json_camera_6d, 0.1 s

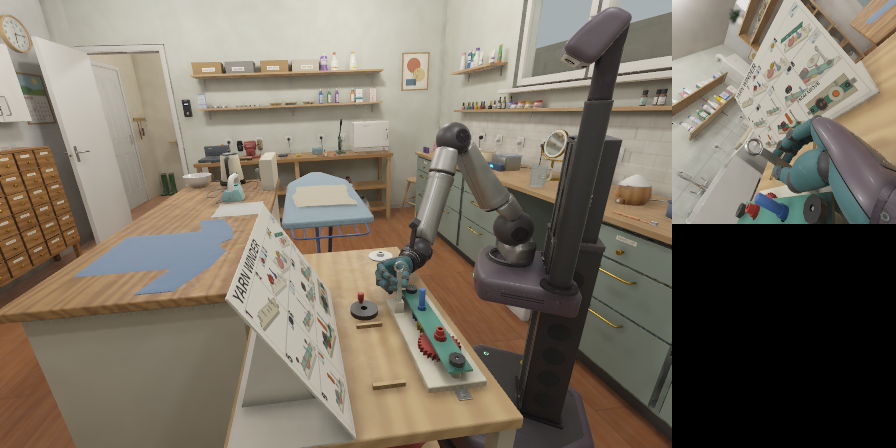R 145 138 738, 7 32 -94, -100 5 -5, 6, tips 14 36 125, 25 57 126, 6 58 125, -10 43 56, -22 42 50. Base. Camera 469, -4 -94 -33
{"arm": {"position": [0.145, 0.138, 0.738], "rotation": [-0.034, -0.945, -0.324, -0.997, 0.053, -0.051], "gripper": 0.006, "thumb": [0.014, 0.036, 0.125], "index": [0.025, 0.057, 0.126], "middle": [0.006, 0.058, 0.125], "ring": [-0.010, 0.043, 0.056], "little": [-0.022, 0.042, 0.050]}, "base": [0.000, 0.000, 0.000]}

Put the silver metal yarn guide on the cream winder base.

{"arm": {"position": [0.146, 0.143, 0.743], "rotation": [-0.040, -0.942, -0.332, -0.997, 0.060, -0.048], "gripper": 0.007, "thumb": [0.014, 0.034, 0.125], "index": [0.024, 0.060, 0.126], "middle": [0.006, 0.060, 0.125], "ring": [-0.010, 0.043, 0.056], "little": [-0.021, 0.041, 0.051]}, "base": [0.000, 0.000, 0.000]}
